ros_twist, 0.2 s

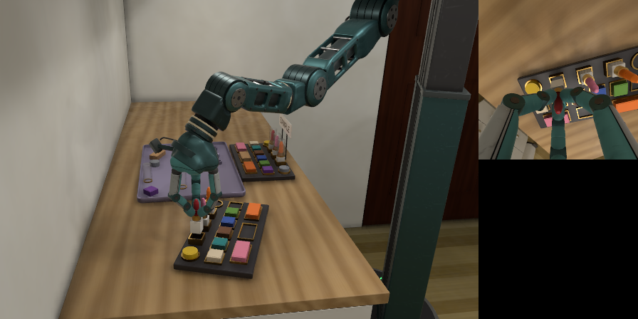R 382 568 93, 0 0 -100, -63 -78 0, 7, tips 0 -11 151, 10 6 152, -11 6 151. Base. Camera 90 1280 510, 25 -89 -37, -96 -28 2

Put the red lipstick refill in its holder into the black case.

twist: {linear: {x: -0.001, y: 0.004, z: -0.060}, angular: {x: 0.00, y: 0.00, z: 0.02}}
gripper: {position: 0.003}
thumb: {thumb_x: 0.000, thumb_y: 0.000, thumb_z: 0.000}
index: {index_x: 0.000, index_y: 0.000, index_z: 0.000}
middle: {middle_x: 0.000, middle_y: 0.000, middle_z: 0.000}
cmd_vel: {linear: {x: 0.000, y: 0.000}, angular: {z: 0.00}}
